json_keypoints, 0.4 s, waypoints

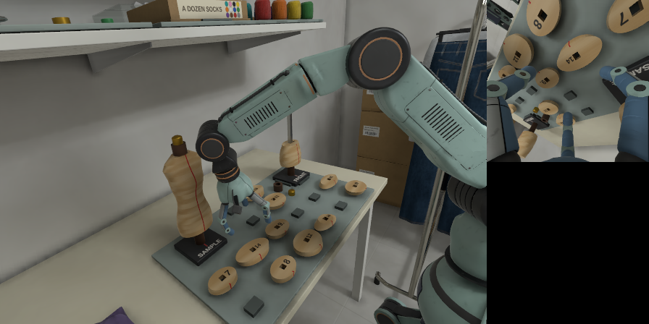R 394 306 143, -2 -26 -97, 91 40 -13, 103, tips 0 -59 147, 51 30 146, -51 30 146. Base. Camera -63 650 569, 72 -55 -41, -64 -76 -10
{"arm": {"points": [397.2, 336.7, 258.7, 338.9, 280.8, 150.8, 449.9, 330.2, 134.9], "thumb": [0.0, -59.3, 146.6], "index": [51.3, 29.7, 146.5], "middle": [-51.3, 29.5, 146.4]}, "base": [0.0, 0.0, 0.000]}

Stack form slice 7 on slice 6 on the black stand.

{"arm": {"points": [341.2, 431.7, 196.9, 273.2, 425.2, 80.7, 395.4, 436.1, 73.5], "thumb": [0.0, -59.5, 146.6], "index": [51.4, 29.7, 146.3], "middle": [-51.6, 29.6, 146.3]}, "base": [-0.1, 0.2, 0.000]}
